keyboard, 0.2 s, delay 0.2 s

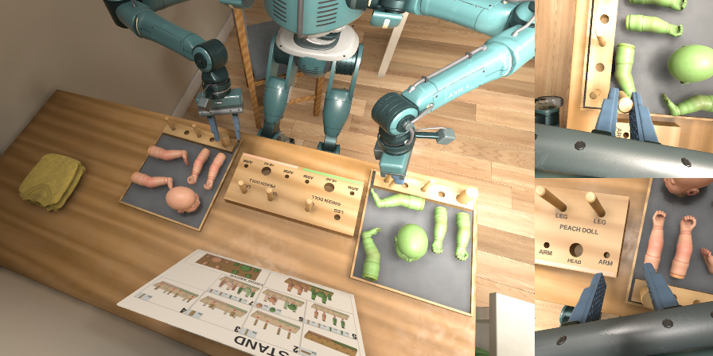R -162 619 440, 1 92 -40, -100 -1 -5, 48. L 266 613 294, 34 93 -16, -42 0 -91, 15. Base. Camera 755, -8 90 44, 100 8 0

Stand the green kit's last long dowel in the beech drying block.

R> a10 f10 w23 e3 L> a42 f3 s19 q6 x15
